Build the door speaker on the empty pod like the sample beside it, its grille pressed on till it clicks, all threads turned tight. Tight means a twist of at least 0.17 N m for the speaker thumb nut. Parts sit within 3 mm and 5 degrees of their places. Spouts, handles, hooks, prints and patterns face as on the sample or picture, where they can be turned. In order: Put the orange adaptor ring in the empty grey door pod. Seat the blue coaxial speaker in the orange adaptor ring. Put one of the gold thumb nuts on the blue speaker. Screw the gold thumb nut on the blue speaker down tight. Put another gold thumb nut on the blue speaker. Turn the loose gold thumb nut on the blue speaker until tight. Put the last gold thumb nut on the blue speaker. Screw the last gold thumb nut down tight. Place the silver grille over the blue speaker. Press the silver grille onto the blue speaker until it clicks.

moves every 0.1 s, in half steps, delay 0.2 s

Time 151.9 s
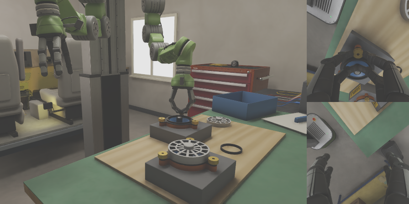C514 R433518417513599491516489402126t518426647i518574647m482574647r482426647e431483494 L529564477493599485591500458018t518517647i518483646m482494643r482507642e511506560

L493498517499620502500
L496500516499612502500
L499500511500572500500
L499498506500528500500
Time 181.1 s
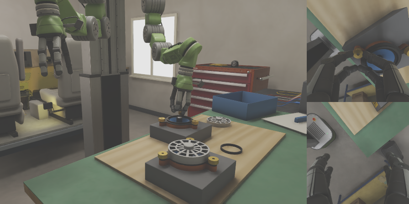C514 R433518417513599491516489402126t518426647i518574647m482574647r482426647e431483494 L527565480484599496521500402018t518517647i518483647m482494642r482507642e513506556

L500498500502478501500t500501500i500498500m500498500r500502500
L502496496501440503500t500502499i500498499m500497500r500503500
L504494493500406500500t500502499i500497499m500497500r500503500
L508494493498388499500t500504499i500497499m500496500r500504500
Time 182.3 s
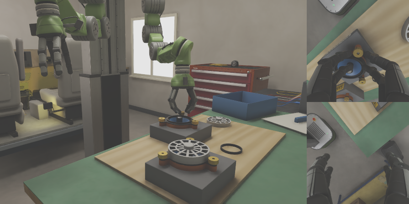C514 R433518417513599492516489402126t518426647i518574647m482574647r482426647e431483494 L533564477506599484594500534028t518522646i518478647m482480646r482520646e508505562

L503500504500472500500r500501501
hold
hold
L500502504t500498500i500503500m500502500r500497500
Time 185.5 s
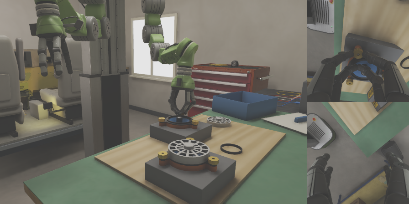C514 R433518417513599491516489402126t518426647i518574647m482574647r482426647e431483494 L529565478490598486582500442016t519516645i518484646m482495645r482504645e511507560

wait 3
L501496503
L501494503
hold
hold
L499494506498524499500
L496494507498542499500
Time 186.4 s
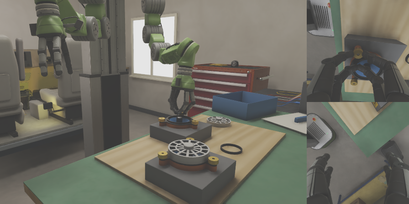C514 R433518417513599491516489402126t518426647i518574647m482574647r482426647e431483494 L529565478489598487578501438016t519516645i518484646m482495645r482504645e511507559

L497496505501536498500
hold
hold
hold
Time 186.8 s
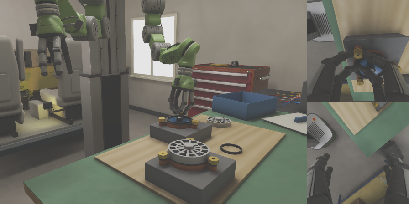C514 R433518417513599491516489402126t518426647i518574647m482574647r482426647e431483494 L528565478487599489564500423016t519516645i518484646m482495645r482504645e512506558

L501494503500494500500t500479490i500533483m500530481r500469480
L504494502500488500500t500501500i500501500m500501500r500499500
L502496501498490499500i500499500m500499500r500501500
L501494503498494499500t500502500i500499499
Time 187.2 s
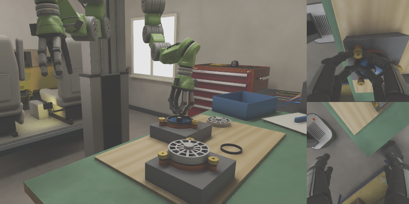C514 R433518417513599491516489402126t518426647i518574647m482574647r482426647e431483494 L528565478487599489567501426017t519516645i518484647m482495645r482504646e512506559

L501482507500492500500t500502500i500500499m500499499r500501499
L506470510500480500500t500503500i500499499m500499499r500501499
L511472517500456500500t500509501i500493500m500488500r500512500
L518480526499428502500t499515501i500487500m500478501r500523500
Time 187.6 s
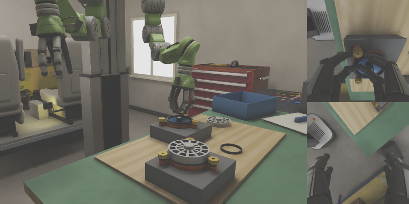C514 R433518417513599491516489402126t518426647i518574647m482574647r482426647e431483494 L529562478488598487572500431021t519519645i518481646m482492646r482507646e511506560

L521490532496406503500t499519501i500483500m500474501r500527501
L524494531493392505500t499520500i500481500m500475501r500526500
Re501498498 L525500529489386508500t500519500i500481500m500478500r500522500e485516549
L527502526485384510500t500519500i500481500m500479500r500521500
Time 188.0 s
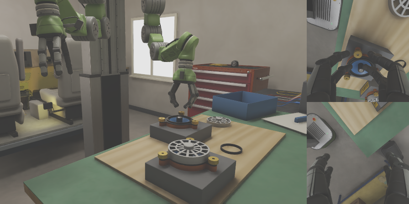C514 R433518417513599492516489402126t518426647i518574647m482574647r482426647e431483494 L533559483495598481597500477052t518536647i518468646m482471646r482529647e509507568

L529502522481386515500t500519500i500481500m500480500r500520500
L529502518477386517500t500516500i500481500m500480500r500520500
L530500516475388521500t500515501i500482500m500482500r500518500
L533500515472390523500t500511500i500489500
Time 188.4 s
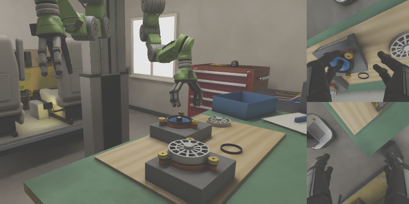C514 R433518417513599492516490402126t518426647i518574647m482574647r482426647e431483494 L539559487507595471583511555098t518560647i518445647m482446647r482554647e506509578

L538498514468390526500t500505500
L540498510464392528500t500499500
L544494510462394529500t500497500
L547494514458396532500
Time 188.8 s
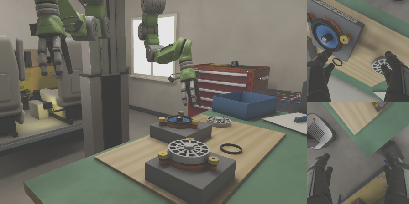C514 R433518417513599491516489402126t518426647i518574647m482574647r482426647e431483494 L546559489518590461517536592125t518572647i518431647m482431647r482569647e504510585

L549492515456398535500
L552492517452402538500
L555492520449404541500
L556492523445404543500
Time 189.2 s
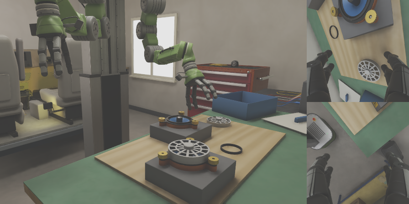C514 R433518417513599491516489402126t518426647i518574647m482574647r482426647e431483494 L556557491529583453445555563122t518569647i518431647m482431647r482569647e502510589

L557492526444408545500
L557496529441412546500
L554512531442422544500
L547526530447432540500
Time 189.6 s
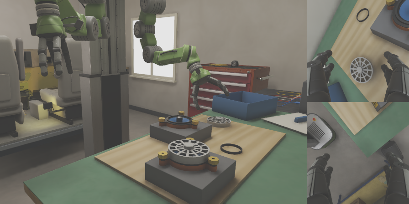C514 R433518417513599491516489402126t518426647i518574647m482574647r482426647e431483494 L568556495539574445409541492122t518569647i518431647m482431647r482569647e499511594

L535540523460448533500
L525550518473466522500
L512548511484482512500
L503538506494492503500
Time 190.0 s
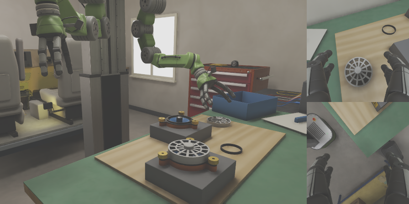C514 R433518417513599491516489402126t518426647i518574647m482574647r482426647e431483494 L578562500545566440417506444122t518569647i518431647m482431647r482569647e498513595

L501520503
L498506504
hold
L498498504500500500500
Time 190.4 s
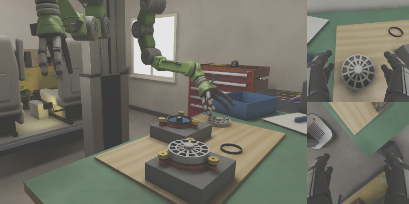C514 R433518417513599491516489402126t518426647i518574647m482574647r482426647e431483494 L579568501547564440421500439122t518569647i518431647m482431647r482569647e498514595

hold
hold
L500500500
L500502500
hold
